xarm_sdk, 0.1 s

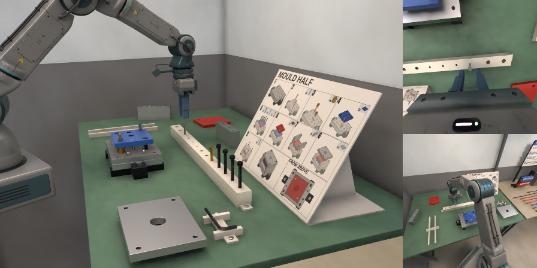R 620 -145 961, 0 0 -100, 42 91 0, 26. Base. Camera -189 -1102 1263, 65 70 -29, 73 -68 -3
arm.set_servo_cartesian([620.2, -144.6, 960.6, 179.9, -0.2, 155.2])
arm.set_gripper_position(197)
base.move(0.0, 0.0, 0.0)

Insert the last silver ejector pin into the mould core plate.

arm.set_servo_cartesian([619.7, -145.1, 959.1, 179.7, 0.0, 155.2])
